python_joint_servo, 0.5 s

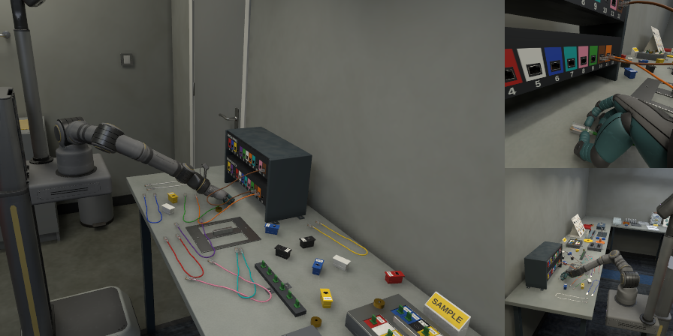R joints -106 -78 -125 90 28 -28 -27, 588 -287 -2, 63 25 -73, 37 -93 0, 2, tips 15 28 90, 18 47 91, 5 36 61. Torso joints 586. Base. Camera -12 -1594 706, 44 82 -36, 89 -45 5
arm.servo_j([-1.845, -1.363, -2.174, 1.573, 0.493, -0.484, -0.473])
arm.gripper.move(0.002)
arm.move_thumb(0.015, 0.028, 0.090)
arm.move_index(0.018, 0.047, 0.091)
arm.move_middle(0.005, 0.036, 0.061)
torso.move(0.586)
base.move(0.000, 0.000, 0.000)

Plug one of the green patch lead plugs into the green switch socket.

arm.servo_j([-1.844, -1.366, -2.175, 1.571, 0.490, -0.484, -0.472])
arm.gripper.move(0.000)
arm.move_thumb(0.017, 0.044, 0.081)
arm.move_index(0.018, 0.033, 0.082)
arm.move_middle(0.005, 0.036, 0.056)
